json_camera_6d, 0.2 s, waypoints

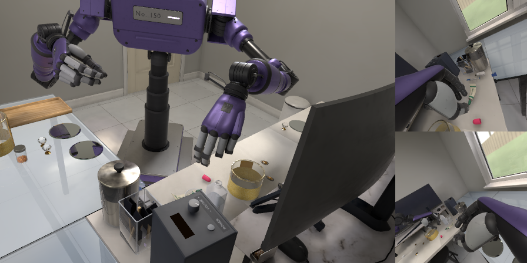R -413 -235 1225, 85 50 17, -12 50 -86, 23, tips 26 57 217, 41 106 219, 11 106 219, -17 70 115, -37 68 104. L 30 91 1101, -22 85 48, 33 -40 85, 23, tips 26 -57 218, 42 -106 219, 11 -107 220, -17 -70 115, -38 -68 104. Camera 806, 11 -84 -53
{"right": {"position": [-0.413, -0.235, 1.225], "rotation": [0.516, -0.705, -0.486, -0.122, 0.501, -0.857], "gripper": 0.023, "thumb": [0.026, 0.057, 0.217], "index": [0.041, 0.106, 0.219], "middle": [0.011, 0.106, 0.219], "ring": [-0.017, 0.070, 0.115], "little": [-0.037, 0.068, 0.104]}, "left": {"position": [0.030, 0.091, 1.101], "rotation": [-0.918, -0.346, 0.195, 0.333, -0.400, 0.854], "gripper": 0.023, "thumb": [0.026, -0.057, 0.218], "index": [0.042, -0.106, 0.219], "middle": [0.011, -0.107, 0.220], "ring": [-0.017, -0.070, 0.115], "little": [-0.038, -0.068, 0.104]}}

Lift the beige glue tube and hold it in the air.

{"right": {"position": [-0.413, -0.235, 1.225], "rotation": [0.515, -0.707, -0.485, -0.119, 0.501, -0.857], "gripper": 0.023, "thumb": [0.026, 0.057, 0.217], "index": [0.041, 0.107, 0.219], "middle": [0.011, 0.106, 0.219], "ring": [-0.017, 0.070, 0.115], "little": [-0.037, 0.069, 0.103]}, "left": {"position": [0.010, 0.103, 1.090], "rotation": [-0.883, -0.342, 0.322, 0.443, -0.381, 0.812], "gripper": 0.023, "thumb": [0.026, -0.057, 0.218], "index": [0.041, -0.106, 0.220], "middle": [0.011, -0.106, 0.220], "ring": [-0.018, -0.070, 0.116], "little": [-0.037, -0.068, 0.104]}}
